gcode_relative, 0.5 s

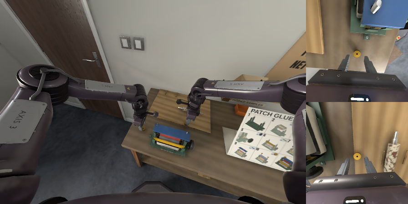R 523 -236 866, 0 0 -100, 95 -30 0, 44. L 486 67 859, 0 0 -100, -95 30 0, 44. Base. Camera 137 -1 1450, 69 0 -73, 0 -100 0

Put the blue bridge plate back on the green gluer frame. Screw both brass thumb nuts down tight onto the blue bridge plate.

T1 G91 G1 X-0.2 Y0.4 Z-7.9
T2 G91 G1 X0.0 Y0.7 Z-11.3
